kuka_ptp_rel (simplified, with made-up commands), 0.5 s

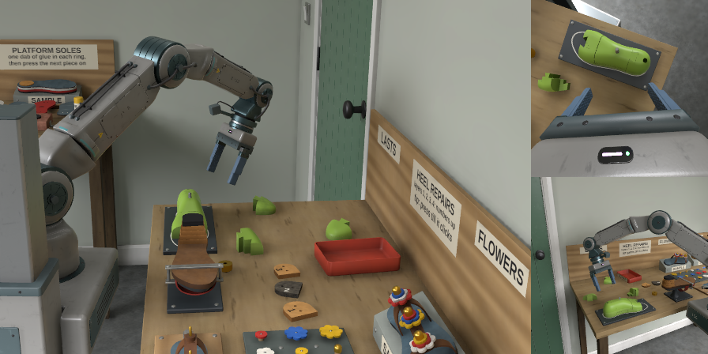R joints 43 51 7 64 4 88 20, 519 -331 125, -21 37 -90, 86 51 1, 102. Torso joints 485. Base. Camera -1253 -422 709, 95 -1 -32, -1 -100 2

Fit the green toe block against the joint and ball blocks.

PTP_REL {A1 -1.03, A2 1.71, A3 5.78, A4 -3.87, A5 -18.49, A6 -4.29, A7 -34.54}
